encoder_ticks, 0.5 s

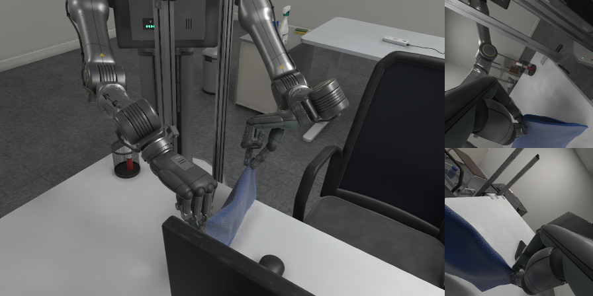R joints 63 1 46 30 -56 -42, 914 7 924, 34 5 -94, 59 76 26, 0, tips 17 43 149, 20 61 149, 7 54 74, -12 51 67, -26 50 61. L joints 46 20 73 79 -106 -105, 709 170 923, 31 -41 -86, 61 78 -15, 0, tips 17 -45 149, 19 -64 150, 7 -53 75, -12 -51 67, -26 -49 61. Torso joints 705. Camera 1438 -70 1482, -81 18 -56, 18 98 5
2765,2058,2576,2392,1416,1574,0,17,43,149,20,61,149,7,54,74,-12,51,67,-26,50,61,2575,2281,2881,2946,838,855,0,17,-45,149,19,-64,150,7,-53,75,-12,-51,67,-26,-49,61,705

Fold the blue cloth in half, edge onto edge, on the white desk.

2679,2116,2548,2541,1345,1503,0,22,81,132,27,24,129,7,54,75,-13,52,67,-25,50,61,2452,2174,2910,2883,893,811,1,22,-83,131,27,-25,130,7,-53,75,-12,-51,67,-25,-49,61,705
